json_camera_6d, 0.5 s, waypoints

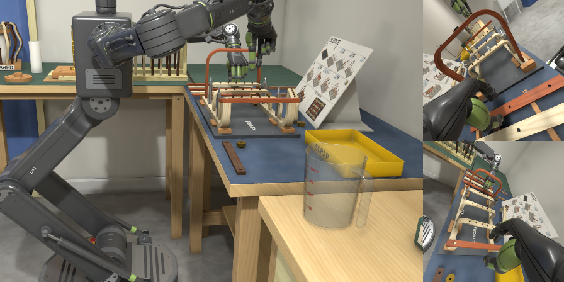R 120 -217 1249, -3 94 34, 26 -32 91, 36, tips 15 21 124, 24 73 125, 6 73 125, -10 40 66, -21 39 60. L 87 -234 1799, -3 96 28, -23 -28 93, 36, tips 15 -22 124, 24 -72 126, 6 -73 125, -10 -40 66, -21 -39 60. Base. Camera 1264, 4 -94 -33
{"right": {"position": [0.120, -0.217, 1.249], "rotation": [-0.965, -0.119, 0.234, 0.261, -0.324, 0.910], "gripper": 0.036, "thumb": [0.015, 0.021, 0.124], "index": [0.024, 0.073, 0.125], "middle": [0.006, 0.073, 0.125], "ring": [-0.010, 0.040, 0.066], "little": [-0.021, 0.039, 0.060]}, "left": {"position": [0.087, -0.234, 1.799], "rotation": [-0.972, 0.038, -0.232, -0.234, -0.277, 0.932], "gripper": 0.036, "thumb": [0.015, -0.022, 0.124], "index": [0.024, -0.072, 0.126], "middle": [0.006, -0.073, 0.125], "ring": [-0.010, -0.040, 0.066], "little": [-0.021, -0.039, 0.060]}, "base": [0.000, 0.000, 0.000]}

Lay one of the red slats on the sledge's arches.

{"right": {"position": [0.122, -0.213, 1.193], "rotation": [-0.936, -0.149, 0.319, 0.350, -0.292, 0.890], "gripper": 0.036, "thumb": [0.015, 0.021, 0.124], "index": [0.024, 0.073, 0.125], "middle": [0.006, 0.073, 0.125], "ring": [-0.010, 0.040, 0.066], "little": [-0.021, 0.039, 0.060]}, "left": {"position": [0.091, -0.212, 1.802], "rotation": [-0.986, 0.014, -0.169, -0.166, -0.281, 0.945], "gripper": 0.037, "thumb": [0.015, -0.021, 0.125], "index": [0.024, -0.073, 0.126], "middle": [0.007, -0.073, 0.125], "ring": [-0.010, -0.041, 0.065], "little": [-0.021, -0.039, 0.060]}, "base": [0.000, 0.000, 0.000]}
